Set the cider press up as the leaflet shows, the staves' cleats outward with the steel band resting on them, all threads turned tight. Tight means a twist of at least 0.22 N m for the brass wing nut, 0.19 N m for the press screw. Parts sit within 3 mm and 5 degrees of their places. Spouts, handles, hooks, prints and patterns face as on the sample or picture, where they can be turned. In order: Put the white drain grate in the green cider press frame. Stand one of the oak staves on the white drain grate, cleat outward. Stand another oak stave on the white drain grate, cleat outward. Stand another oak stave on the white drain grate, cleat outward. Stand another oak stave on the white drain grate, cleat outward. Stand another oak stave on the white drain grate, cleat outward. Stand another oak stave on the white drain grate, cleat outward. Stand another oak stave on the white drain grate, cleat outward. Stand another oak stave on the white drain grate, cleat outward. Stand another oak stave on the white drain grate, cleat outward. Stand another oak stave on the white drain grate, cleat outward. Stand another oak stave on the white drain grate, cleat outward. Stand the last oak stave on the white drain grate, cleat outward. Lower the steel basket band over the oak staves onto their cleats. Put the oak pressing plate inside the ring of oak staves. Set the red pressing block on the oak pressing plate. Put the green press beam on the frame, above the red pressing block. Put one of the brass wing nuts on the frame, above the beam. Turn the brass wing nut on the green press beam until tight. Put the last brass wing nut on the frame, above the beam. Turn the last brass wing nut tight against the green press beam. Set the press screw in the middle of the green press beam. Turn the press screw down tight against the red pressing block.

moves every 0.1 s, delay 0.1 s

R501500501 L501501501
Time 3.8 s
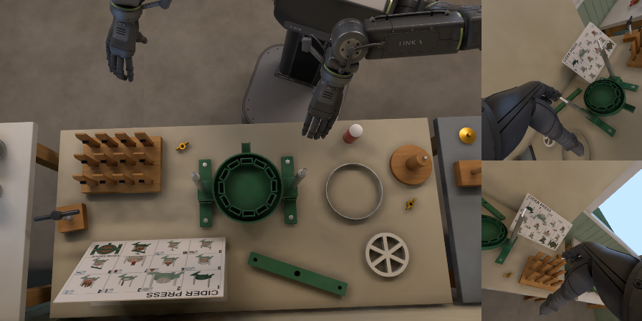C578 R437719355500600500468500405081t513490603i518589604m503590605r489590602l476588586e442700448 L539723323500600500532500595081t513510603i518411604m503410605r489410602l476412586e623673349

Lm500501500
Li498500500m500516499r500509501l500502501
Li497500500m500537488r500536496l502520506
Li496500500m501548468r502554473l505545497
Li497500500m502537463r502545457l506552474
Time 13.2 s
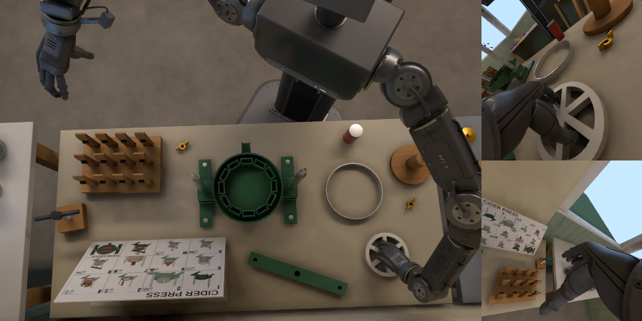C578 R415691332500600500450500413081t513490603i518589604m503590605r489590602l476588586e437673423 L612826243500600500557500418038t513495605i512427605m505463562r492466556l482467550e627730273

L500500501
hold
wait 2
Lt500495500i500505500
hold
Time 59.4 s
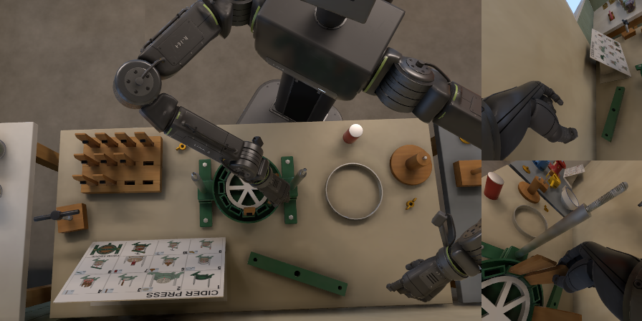C578 R520775284489598483593504462007t514533603i518553604m503552602r491533555l482533550e443702331 L583725232492599494576511564032t513491604i513430606m505464562r491466556l482468550e654711298

R499508502e501501499
R499506501
R500503501
hold
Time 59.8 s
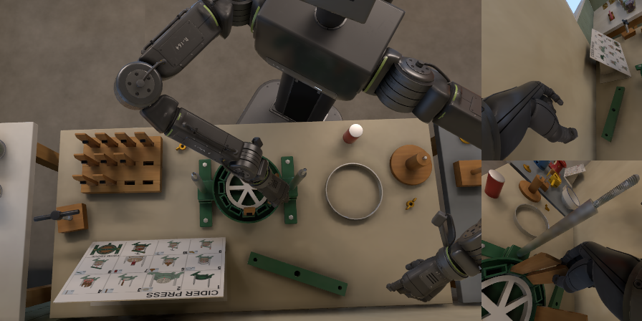C578 R520777284489598483593504462007t514533603i518553604m503552602r491533555l482533550e444702331 L583725233492599494576511564032t513491604i513430606m505464562r491466556l482468550e654711297

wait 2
Rt500505498i500497499m500498499
R500499501t501500500i500500501m500499500
R500489501t500499500i500501500m500501500
R500477501t500498500i500502500m500502500
R500463501t500498500i500502500m500503500
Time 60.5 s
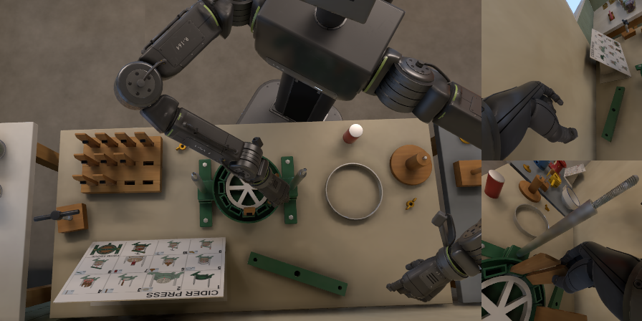C578 R520776284489598483593504462010t515531604i519554605m503552603r491533555l482533550e444700331 L583725232492599494576510564032t513491604i513430606m505464562r491466556l482468550e654711297

R498455502t500497500i500503500m500503500
R491450506t499491500i500505500m500505501
R480450511t499491501i501504501m501505502e484468528
R463454520t499492501i501502501m501503502e472474544
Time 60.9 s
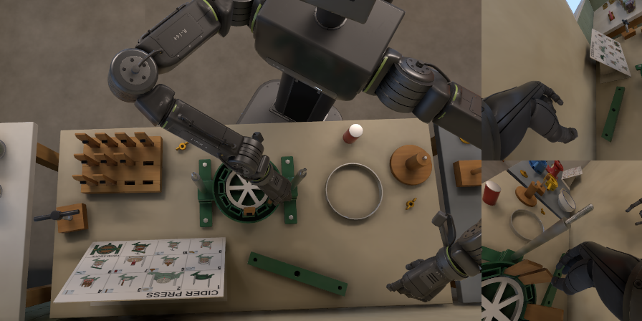C578 R519761284489598483593504462019t514526604i519558605m503557603r491533555l482533550e441690336 L583725232492599494576511564032t513491604i513430606m505464562r491466556l482468550e654711297

R447460528m502502502
R434469535
R427478539t499499500
R423487540i500501500e466516584
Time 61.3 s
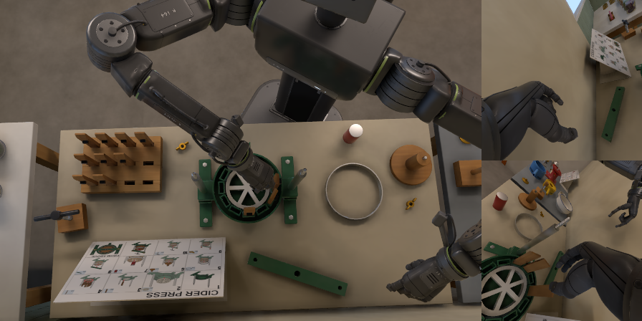C578 R502748292490598483593503462027t513520605i519559606m505560605r491533555l482533550e428688357 L583725232492599494576511564032t513491604i513430606m505464562r491466556l482468550e655711298

R422492539501501500500e474520584
R420497537501506500500t500499500e483521583
R419500534500513500500e491522580
R417504530500521500500e498520575
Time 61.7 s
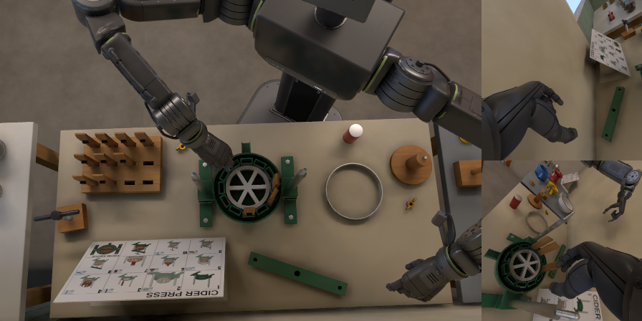C578 R476745304490598483591503459028t513519605i520560606m506560605r491533555l482533550e420695384 L583725233492599494576511564032t513491604i513430606m505464562r491466556l482468550e654711298

R416507526500528500500
R415512521500532500500
R415516516500534501500
R415522512500534501500
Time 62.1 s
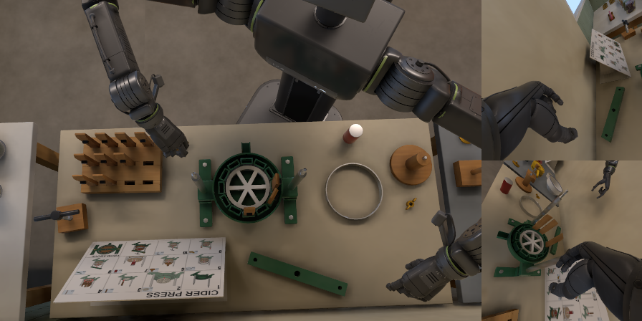C578 R449747311486598486575501434029t513519605i520560606m506560605r491533555l482533550e421701404 L583724233492599494576511564032t513491604i513430606m505464562r491466556l482468550e654711298

R416528509500535501500
R421539508500535501500
R429549507499535501500
R444561505499534501500
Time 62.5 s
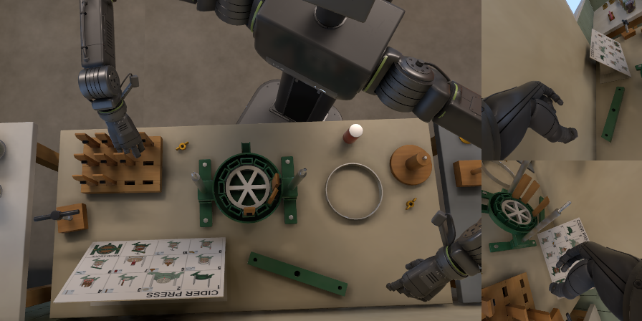C578 R423756313482598492546501411029t513519605i520560606m506560605r491533555l482533550e422706410 L583724233492599494576511564032t513491604i513430606m505464562r491466556l482468550e654711298

R460568504499532502500
R477564503499524502500e495507487
R489553503499515501500e495505487
R496534502499508501500
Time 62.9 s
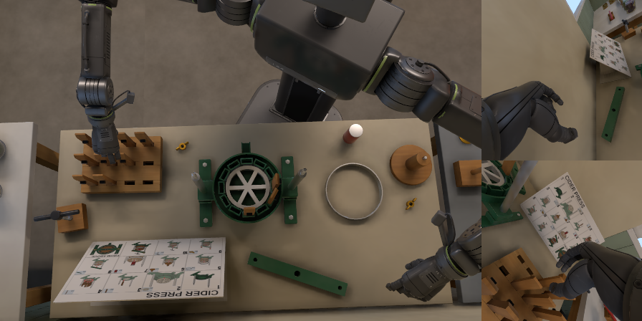C578 R410776314479598497515500401029t513519605i520560606m506560605r491533555l482533550e421708406 L583724233492599493576511564032t513491604i513430606m505464562r491466556l482468550e654711298

hold
hold
hold
hold
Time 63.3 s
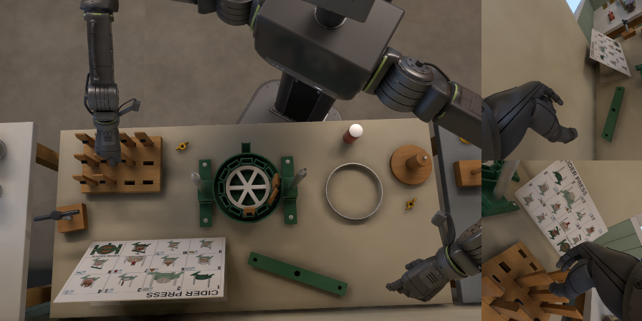C578 R409782314479598498510500400029t513519605i520560606m506560605r491533555l482533550e421709405 L583724233492599494576511564032t513491604i513430606m505464562r491466556l482468550e654711298

hold
R501509501
R501518501
R500525501
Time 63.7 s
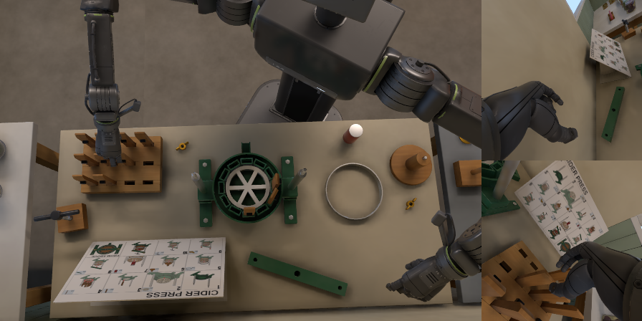C578 R409784314479598498510500400029t513519605i520560606m506560605r491533555l482533550e421709404 L583724233492599493576511564032t513491604i513430606m505464562r491466556l482468550e654711298

R500528500
R500527500
R501524501
R501516501
